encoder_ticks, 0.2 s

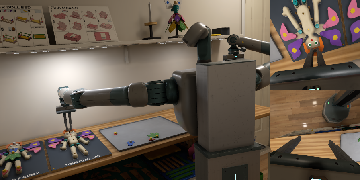R joints 127 72 -96 121 -64 109 -127, 419 -404 1112, 0 0 -100, 0 100 0, 128. L joints 81 61 -77 45 83 -90 -11, 623 723 855, 0 0 -100, -9 100 0, 14. Torso joints 634. Base. Camera -920 519 1356, 97 -18 -18, -19 -98 -8
3497,2865,961,3420,1321,3291,600,128,2965,2739,1175,2564,2993,1022,1922,14,634,0,0,2048

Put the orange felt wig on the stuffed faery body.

3497,2865,961,3421,1321,3291,601,128,2957,2738,1176,2562,2995,1030,1921,13,634,0,0,2048
